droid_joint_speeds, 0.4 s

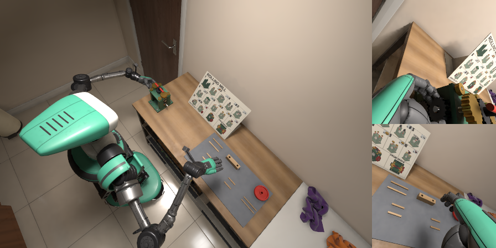R joints 122 107 -95 129 75 -83 36, 373 -427 254, 0 0 -100, 97 -26 0, 96, tips 14 -35 108, 21 129 107, 4 128 110, -12 122 109, -31 120 89. L joints 40 67 -52 78 151 -49 11, 527 281 101, -6 -99 -13, -91 1 40, 34, tips 15 -21 124, 24 -71 126, 6 -69 125, -10 -43 56, -22 -42 51. Torso joints 307. Base. Camera 96 -490 1187, 35 31 -88, 76 -64 7

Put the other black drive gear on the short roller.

[-0.12, -0.13, -0.11, -0.21, -0.11, 0.20, -0.06, 0.00, -0.002, 0.030, 0.024, 0.000, -0.032, 0.027, 0.000, -0.034, 0.028, -0.001, -0.018, 0.018, 0.008, -0.017, 0.015, 0.01, -0.01, 0.00, -0.01, -0.01, 0.00, 0.00, 0.77, -0.008, 0.065, 0.017, 0.004, -0.036, 0.008, 0.001, -0.033, 0.012, 0.000, 0.000, 0.000, 0.000, 0.000, 0.000, 0.000, 0.000, 0.000, 0.000]
